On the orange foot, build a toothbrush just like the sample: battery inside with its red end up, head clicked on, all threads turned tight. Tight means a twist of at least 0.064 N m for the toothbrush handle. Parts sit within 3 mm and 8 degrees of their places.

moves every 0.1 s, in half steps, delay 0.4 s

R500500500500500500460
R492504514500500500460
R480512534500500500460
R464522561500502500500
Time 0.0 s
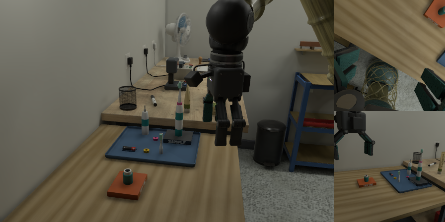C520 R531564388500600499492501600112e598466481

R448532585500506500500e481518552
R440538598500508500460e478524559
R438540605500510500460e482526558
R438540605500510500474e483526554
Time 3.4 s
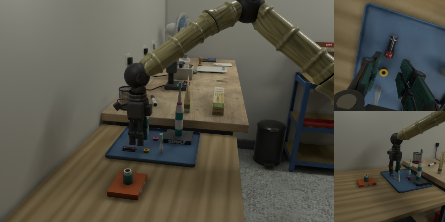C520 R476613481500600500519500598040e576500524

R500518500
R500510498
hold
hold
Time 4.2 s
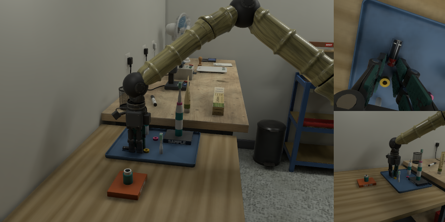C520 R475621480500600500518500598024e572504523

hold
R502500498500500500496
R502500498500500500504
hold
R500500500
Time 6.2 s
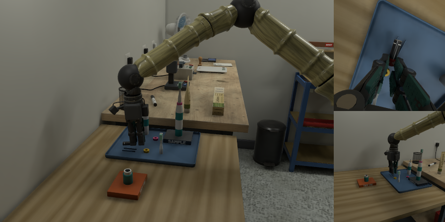C520 R476614479507600500504500600013e572504523

R504474444529424466500e463506383
R503476447533424470500e475498383
R503476447536422475500e490486386
R502474445539422481500e503476392
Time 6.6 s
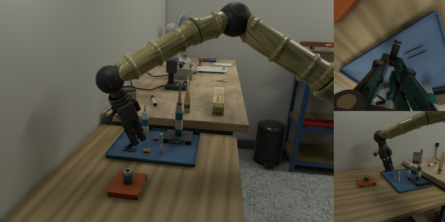C520 R476607469531593518451499587013e561511508

R500474445543422488500e515466400
R500474445544422494500e524458408
R500474443543422500500e535450414
R500474443541424505500e543448421
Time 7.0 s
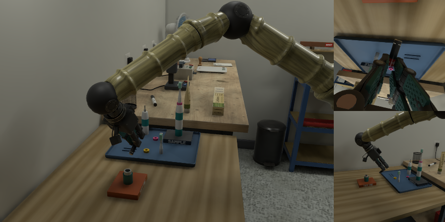C520 R477601456526575561408500540013e555510484

R500476441541424511500e546448431
R500478441538424518500e549450436
R499480439534424522500e550454440
R499484439531424527500e547462445
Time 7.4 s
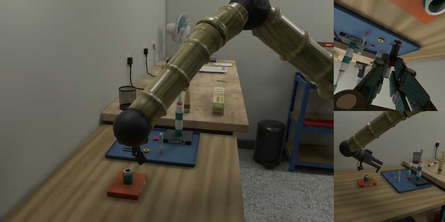C520 R477596445485550585402499483013e560501464

R501496447525430528500e532478452
R501510459519440525500e515494461
R502520475511460516500e500508476
R502524489503482508500
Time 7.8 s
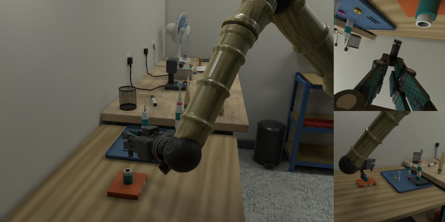C520 R476591432434520572426499432013e570491450

R500518500500494502500
hold
R500500500
hold
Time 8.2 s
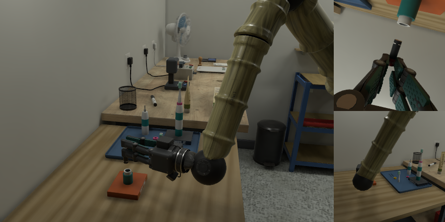C520 R477594424410501544456500410013e574489441

hold
hold
R506504499
R510508498
R506512499
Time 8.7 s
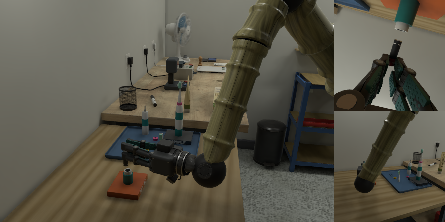C520 R477595424410500543457500410013e573490441

R502514500
R500514500
R500512500
R500510500
